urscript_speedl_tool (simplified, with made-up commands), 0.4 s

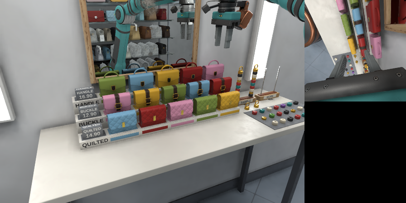R 283 126 866, 0 100 2, -37 -2 93, 48. Base. Camera 436, -1 40 92, 100 1 0

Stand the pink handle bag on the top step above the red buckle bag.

speedl(in_tool([0.150, -0.113, -0.036, 0.02, 0.00, 0.00]), a=5)
rq_move(144)
set_base([0.000, 0.000, 0.000])
